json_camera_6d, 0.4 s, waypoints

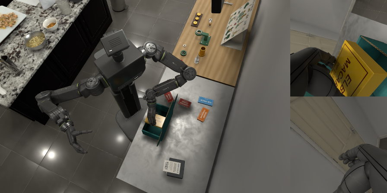R -276 216 953, 98 19 4, -18 95 -27, 81, tips 13 -10 103, 18 89 104, 3 90 105, -11 90 102, -24 88 86. L 69 164 1448, 47 59 66, 43 -80 42, 81, tips 13 8 104, 17 -88 104, 4 -86 105, -10 -81 102, -23 -81 89. Base. Camera 1549, -9 -43 -90
{"right": {"position": [-0.276, 0.216, 0.953], "rotation": [0.088, -0.260, -0.962, -0.177, 0.946, -0.272], "gripper": 0.081, "thumb": [0.013, -0.010, 0.103], "index": [0.018, 0.089, 0.104], "middle": [0.003, 0.090, 0.105], "ring": [-0.011, 0.090, 0.102], "little": [-0.024, 0.088, 0.086]}, "left": {"position": [0.069, 0.164, 1.448], "rotation": [-0.774, -0.085, 0.628, 0.428, -0.801, 0.419], "gripper": 0.081, "thumb": [0.013, 0.008, 0.104], "index": [0.017, -0.088, 0.104], "middle": [0.004, -0.086, 0.105], "ring": [-0.010, -0.081, 0.102], "little": [-0.023, -0.081, 0.089]}, "base": [0.000, 0.000, 0.000]}

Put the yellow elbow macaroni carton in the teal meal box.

{"right": {"position": [-0.276, 0.216, 0.953], "rotation": [0.088, -0.261, -0.961, -0.178, 0.945, -0.273], "gripper": 0.081, "thumb": [0.013, -0.010, 0.103], "index": [0.018, 0.089, 0.104], "middle": [0.003, 0.090, 0.105], "ring": [-0.011, 0.090, 0.102], "little": [-0.024, 0.088, 0.086]}, "left": {"position": [0.088, 0.153, 1.472], "rotation": [-0.770, -0.078, 0.633, 0.414, -0.816, 0.404], "gripper": 0.068, "thumb": [0.012, -0.006, 0.107], "index": [0.017, -0.081, 0.106], "middle": [0.003, -0.077, 0.105], "ring": [-0.011, -0.081, 0.102], "little": [-0.023, -0.081, 0.089]}, "base": [0.000, 0.000, 0.000]}
